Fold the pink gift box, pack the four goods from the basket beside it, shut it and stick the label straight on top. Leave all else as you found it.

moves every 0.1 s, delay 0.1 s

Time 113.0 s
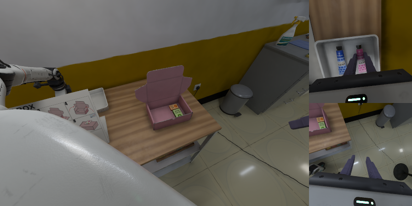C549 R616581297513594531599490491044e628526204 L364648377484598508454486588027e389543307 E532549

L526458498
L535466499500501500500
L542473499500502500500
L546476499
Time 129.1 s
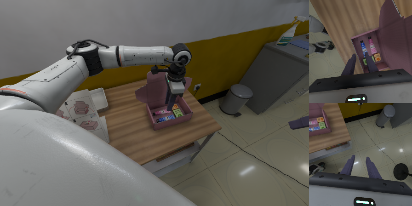C549 R616581297513594531599490491044e628526204 L520615345493600499490501600040e451546334 E532549

L513463486499518497500
L513463486499518497500
L513463486500518498500
L512465488500517498500
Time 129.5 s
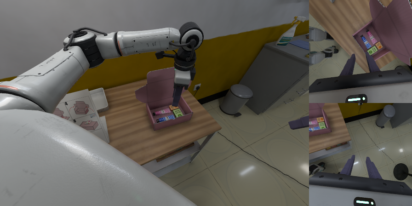C549 R616581297513594531599490491044e628526204 L527596338498600500522500598041e454538335 E532549

L507479492499511499503
hold
L500501500
hold
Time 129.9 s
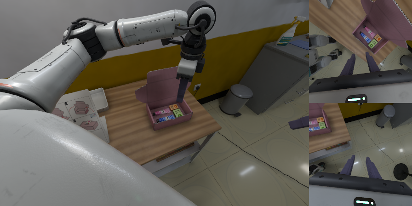C549 R616581297513594531599490491044e628526204 L529589335500600500535500594041e456535335 E532549

hold
hold
L500500501
hold
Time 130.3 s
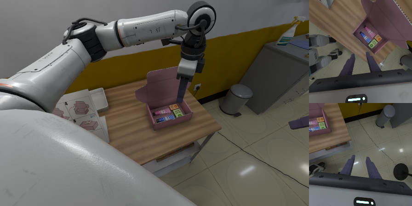C549 R616581297513594532599490491044e628526204 L529589335500600500534500594044e456535335 E532549

hold
hold
B500500497
B500500488
B500500476
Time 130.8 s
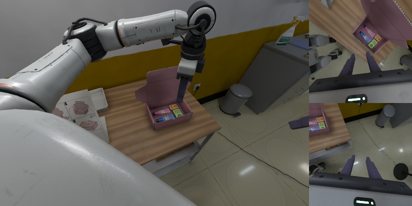C549 R616581297513594531599490491044e628526204 L530589336500600500534501594044e456535334 E532549

R501500499 L501500499 B500500464
B500500453
R501500499 L501500499 B500500443
B500500436
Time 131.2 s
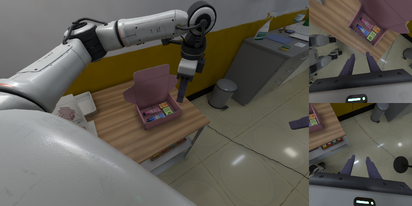C549 R616581297513594531599490491044e628526207 L530589335500600500534501594044e453535334 E532549

B500500431
R500500499 L501500500 B500500427
B500500425
B500500426
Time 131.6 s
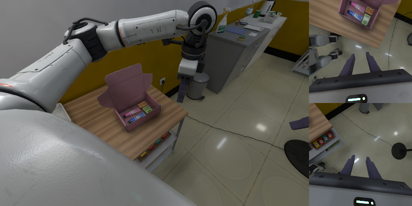C549 R616581297513594532599490491044e628526203 L530589335499600499534501594044e457535335 E532549

B500500430
B500500435
B500500442
L499500500 B500500450
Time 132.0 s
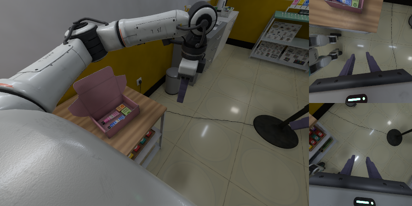C549 R616581297512594532599490491044e628526203 L530589335499600500534501594044e457535335 E532549

R499500501 B500500461
B500500473
L499500501 B500500485
R499500501 B503500495
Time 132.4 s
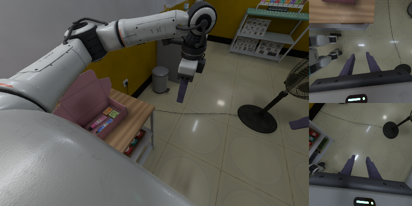C549 R616581297512594532599490491044e628526204 L530589336499600500534501594044e456535335 E532549

L499500500 B514500500
L500501501500500499500 B529500501
L501502503 B543500501
B551500500
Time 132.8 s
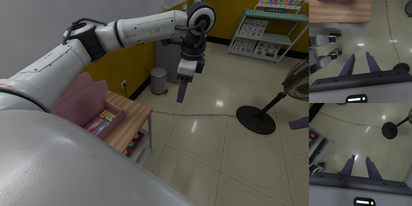C549 R616581297513594532599490491044e627526202 L530589336500600500534500594044e455536333 E532549

R501501501 B553500500
B548500500
B538500500
B523500500
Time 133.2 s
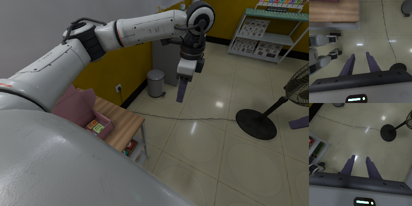C549 R616582297512594531599490491044e628526203 L529589335500600500534500594044e455535334 E532549

hold
B499500505
B498500513
B499500521
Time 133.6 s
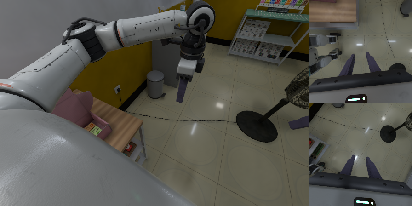C549 R616581297513594532599490491044e628526204 L530589336500600500534500594044e456536335 E532549

R500501502 B500500528
B501500535
B501500542
R500500501 L499500500 B500500548
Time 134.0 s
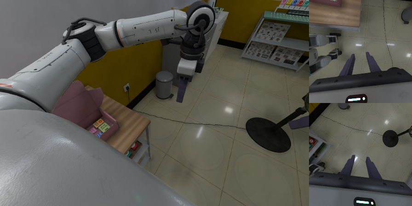C549 R616581297513594532599490491044e628526204 L529589336500600500534500594044e455536335 E532549

B500500554
L499500500 B500500560
R499500501 B500500565
B500500569
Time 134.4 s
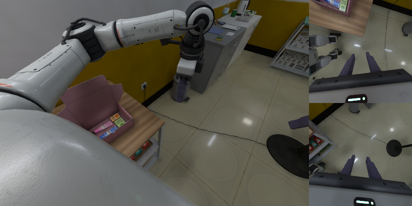C549 R616581297513594531599490491044e628526204 L529589336500600500534500594044e455536335 E532549

B500500573
B500500576
B500500578
L499500500 B500500580
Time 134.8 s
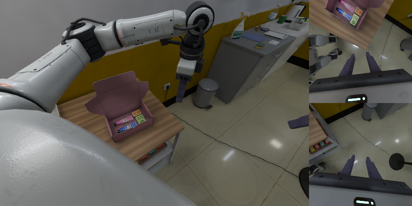C549 R616581298513594531599490491044e628526205 L529589336500600500534500594044e455536335 E532549

B500500581
B500500582
B500500581
B500500579
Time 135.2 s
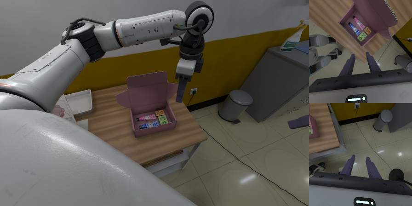C549 R616581297513594531599490491044e627526200 L529589336500600500534500594044e459536336 E532549

B500500577
B500500575
B500500571
B500500567
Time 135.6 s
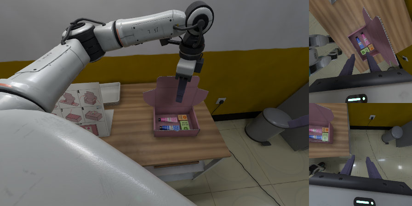C549 R616581297513594531599490491044e628526205 L529589336500600500534500594044e455536335 E532549

B500500562
L501500500 B500500557
B500500551
B500500545
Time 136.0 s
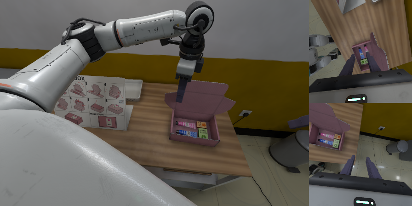C549 R616581297513594531599490491044e628526202 L529589336500600500534500594044e457536335 E532549

R501500499 B500500538
B500500531
B500500523
L501500499 B500500516
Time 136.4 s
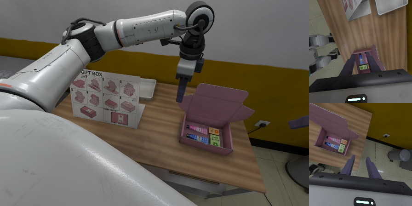C549 R616581297513594531599490491044e628526203 L529589336500600500534500594044e456536335 E532549

R501500499 B500500508
hold
hold
hold
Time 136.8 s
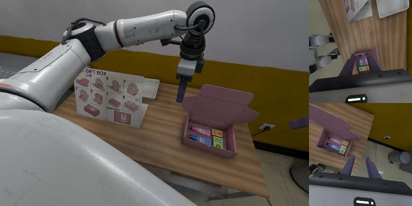C549 R616581297513594531599490491044e628526204 L529589335500600500534500594044e455536335 E532549

hold
E498500
E481498
E455494
E431490
